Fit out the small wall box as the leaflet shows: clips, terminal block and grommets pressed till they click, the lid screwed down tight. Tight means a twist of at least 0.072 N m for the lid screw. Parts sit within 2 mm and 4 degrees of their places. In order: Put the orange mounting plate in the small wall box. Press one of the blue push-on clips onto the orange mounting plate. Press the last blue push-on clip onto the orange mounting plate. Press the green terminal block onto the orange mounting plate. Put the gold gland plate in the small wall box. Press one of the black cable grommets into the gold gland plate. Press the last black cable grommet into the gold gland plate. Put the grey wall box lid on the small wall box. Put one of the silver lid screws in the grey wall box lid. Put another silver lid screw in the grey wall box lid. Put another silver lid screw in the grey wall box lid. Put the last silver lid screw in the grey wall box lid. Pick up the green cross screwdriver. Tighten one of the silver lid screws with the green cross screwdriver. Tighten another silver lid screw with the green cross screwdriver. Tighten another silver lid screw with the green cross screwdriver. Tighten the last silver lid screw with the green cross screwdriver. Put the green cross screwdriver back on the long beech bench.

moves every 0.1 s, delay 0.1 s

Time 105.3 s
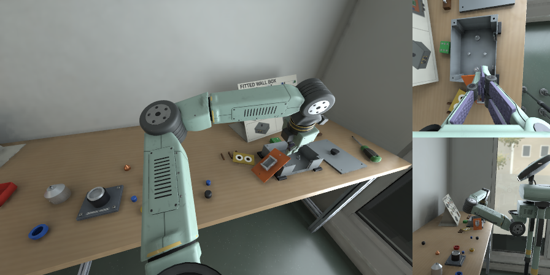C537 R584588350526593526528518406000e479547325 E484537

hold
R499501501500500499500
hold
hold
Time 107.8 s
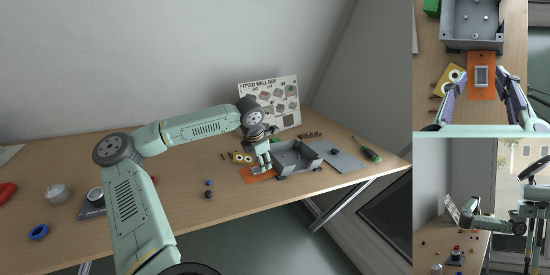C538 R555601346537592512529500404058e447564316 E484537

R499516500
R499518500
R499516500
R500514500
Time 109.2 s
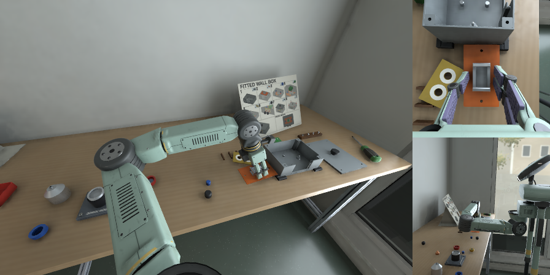C538 R555612346537592512529500404047e446569315 E484537

R500500500500500500460
R500500500500500500465
hold
hold
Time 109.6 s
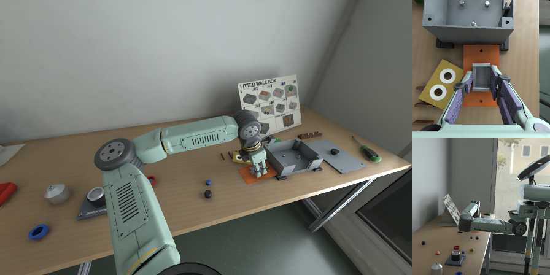C538 R555612346537592512529500404035e446569315 E484537

hold
hold
R498492500501500501500
R494477499502500502500e500488498
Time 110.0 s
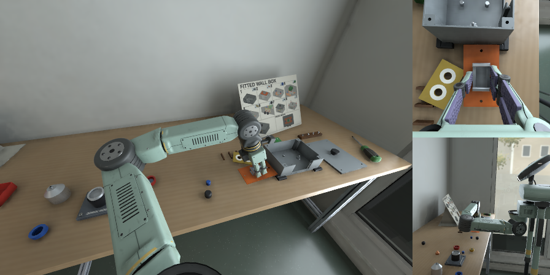C538 R555611346537592512529500404034e446569315 E484537

R493462499504500504500e502479498
R496452500506499505500e507467498
R510457505507499505500
R529474512507499505500
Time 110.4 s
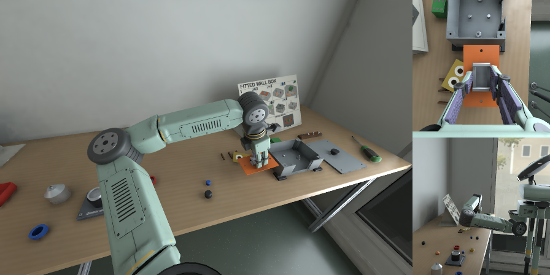C538 R553595346531593518530509405034e447560315 E484537

R544487519505500504500
R550493521503500502500
R550495520501501500500
R550496519499501499500
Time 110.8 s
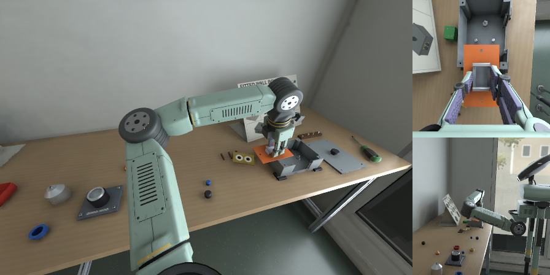C538 R571590354526594523529515406034e465550322 E484537

R549497519495502498500
R547499518491502497500
R537504514491502497500
R521513508493501498500
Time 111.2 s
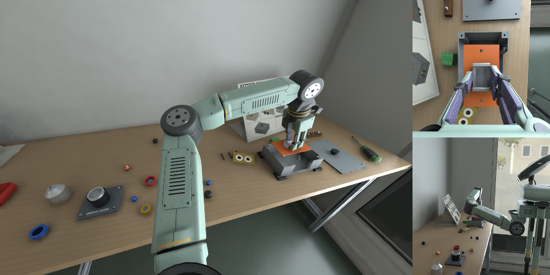C538 R592589362529595513527505404034e487551328 E484537

R507515503496501499500
R501509501
R500504500
hold
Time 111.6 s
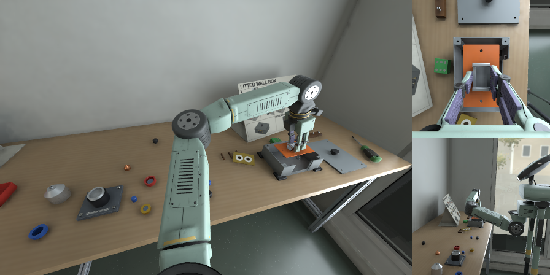C538 R595594363530595508525500403034e493555329 E484537

R500501500
hold
hold
hold
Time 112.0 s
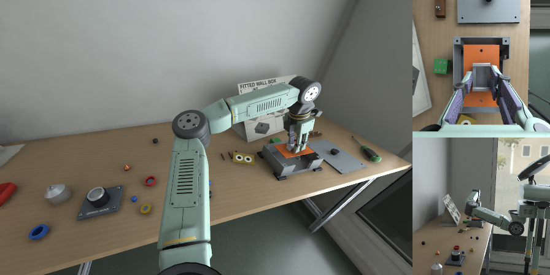C538 R595594363530595508525500403034e493555330 E484537

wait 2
R499512499501500499500
R499525499
R499529500
R499524500
R499517499
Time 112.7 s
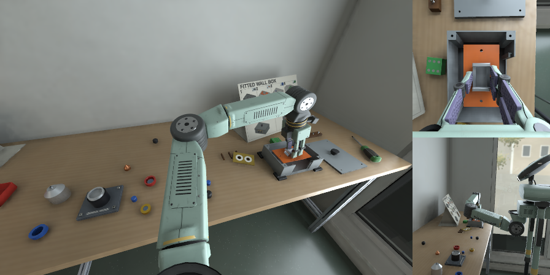C538 R595603363531595509525501403034e491559330 E484537

R499512500
R500509500
R500509500
hold
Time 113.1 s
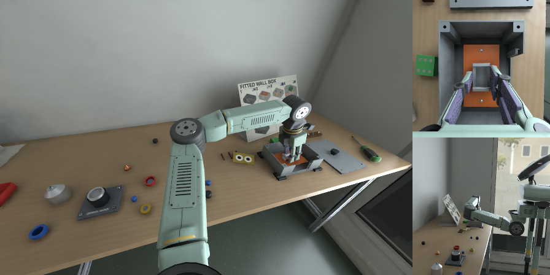C538 R595609363531595509525500403034e490562331 E484537

hold
hold
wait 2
R500501500500500500515
R500501500500500500511
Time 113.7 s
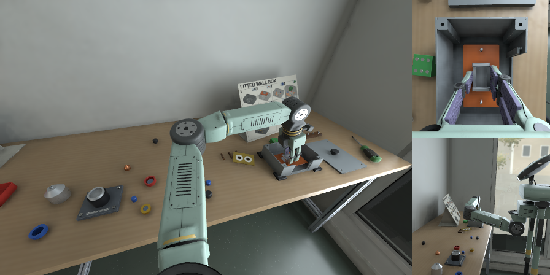C538 R595610363531595509525501403034e490563331 E484537

hold
hold
hold
hold
R500492500500498500500
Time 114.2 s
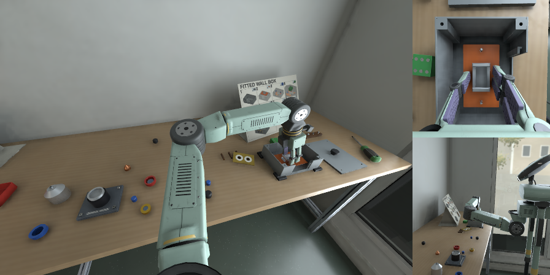C538 R595610363531595509525501403046e490563331 E484537

R500476500500496501500
R498461499501493501500e504480496
R494453498501488501500
R482460495501484502500
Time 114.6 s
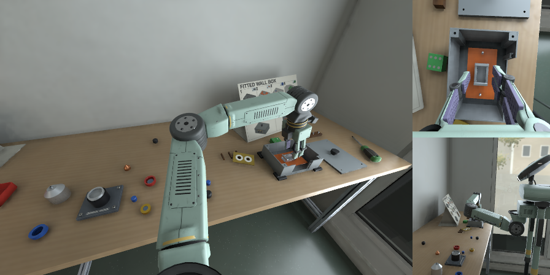C537 R594598362529595512533502406046e491558330 E484537

R467475490501483502500
R455491486501484501500
R448502485501485501500
R447508484500486501500
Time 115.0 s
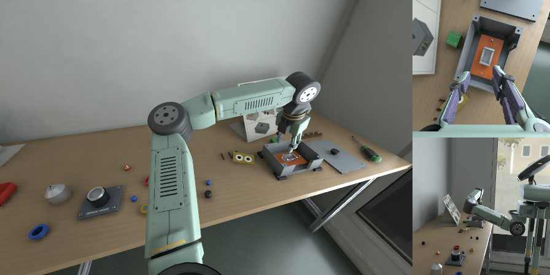C538 R579589358524595520555504417046e481548326 E484537

R448509483499486501500
R449509483498486501500
R448509483498486501500e457502479
R448509483497487501500
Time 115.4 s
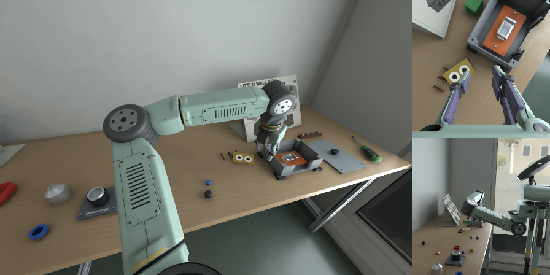C538 R557593351518595524572504430046e460546318 E484537

R448509483496487502500
R447509483495486502500
R447509483493486502500
R448510483491487503500
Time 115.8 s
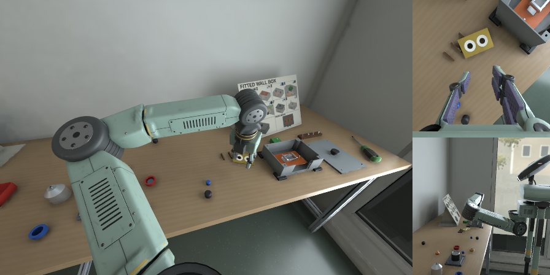C538 R534596343512597523584502446046e442547306 E484537

R449510483490487503500
R450510483489486504500
R451511483488486504500e478507474
R464513487489489504500
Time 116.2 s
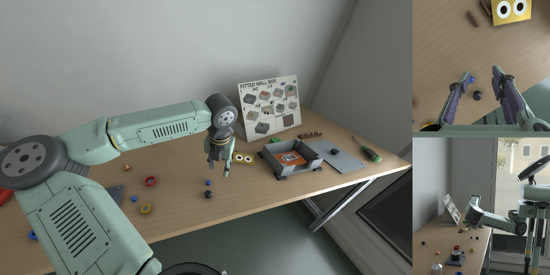C537 R512600336504599510594500465046e429549293 E484537

R480517493492493503500
R493515498496496502500
hold
R500502500499500501500
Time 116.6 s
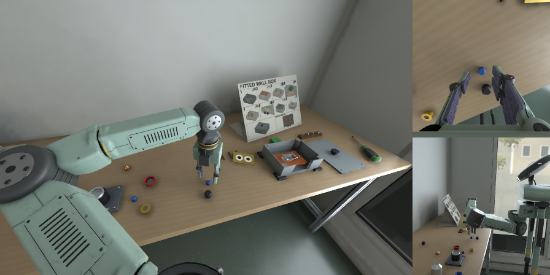C538 R505606333501600501597500474046e425552288 E484537

hold
R500500500
hold
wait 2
R501509500500500500488
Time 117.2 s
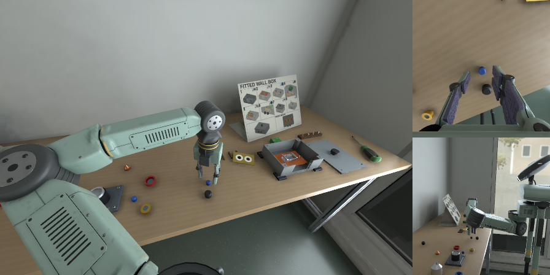C538 R505606333500600500596500474046e426552289 E484537

R501518500
R501520500
R500515500
R500509499
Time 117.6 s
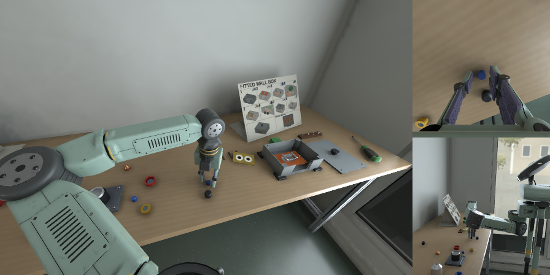C538 R505613333500600500596500474034e425554290 E484537

R500503500
hold
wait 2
R500500500500500500467
hold
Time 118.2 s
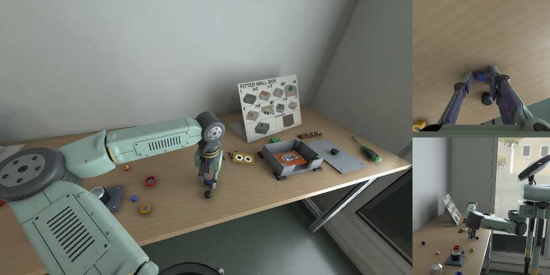C538 R505615333500600500596500474034e425555290 E484537

hold
hold
hold
hold
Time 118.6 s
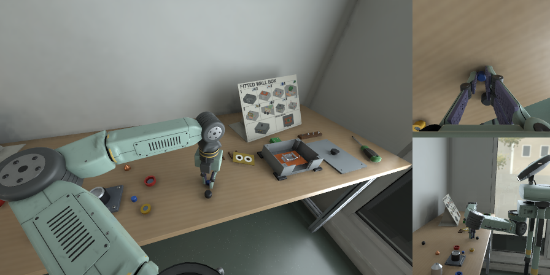C538 R505615333500600500596500474016e425555290 E484537

hold
hold
R504494501502501499500
R512484504507502497500
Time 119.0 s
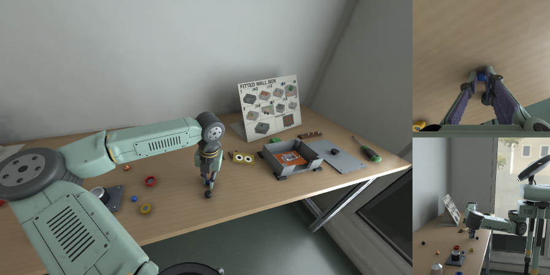C538 R505614333500600500596500474015e425555290 E484537

R525480509511504496500
R540482514514506495500
R549485517515506495500
R552486518515506495500
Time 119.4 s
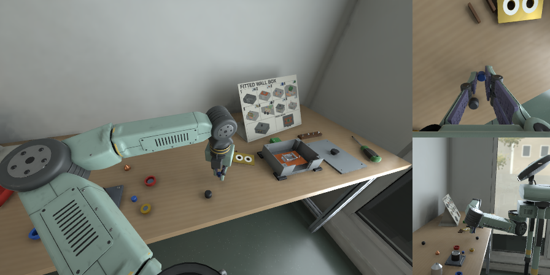C538 R518607338506598517594500467015e429552293 E484537

R552486517513506495500e529494528
R552487517511506496500
R553487518508506496500
R552487517505507497500
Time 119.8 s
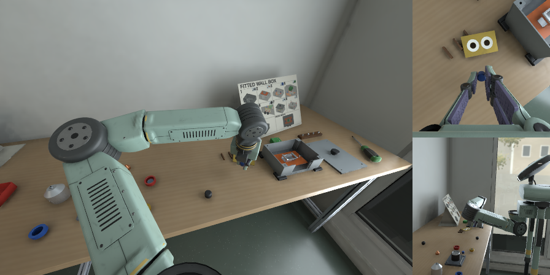C538 R541601345514593533591501459015e441548305 E484537

R552486517504507497500e540504529
R551487516502506498500e542514531
R552488517500506499500e546509527
R553488517499506500500e549500521
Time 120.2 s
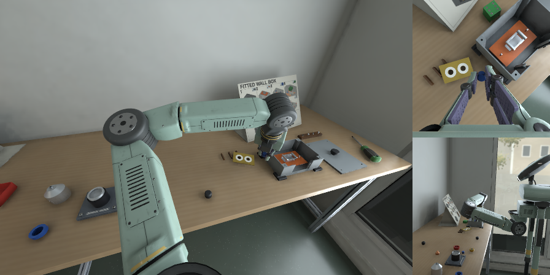C538 R563595352520592534587500450015e459549318 E484537

R552487516499506501500e552496516
R550487516497506503500
R551487516495506505500
R550488516493506506500
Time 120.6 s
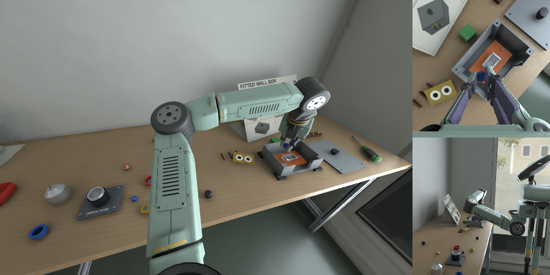C538 R586589360520594528582500443015e482548326 E484537

R548493515492506507500
R544502514491506508500
R537513511490507509500
R522530506490507509500
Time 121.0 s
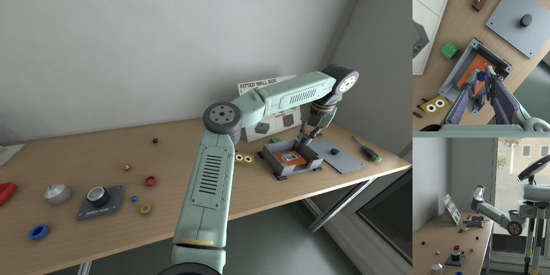C538 R606588366511599513576500435015e513548326 E484537

R509541503491506508500
R501538502494504505500
R500527500496502503500
R500514500
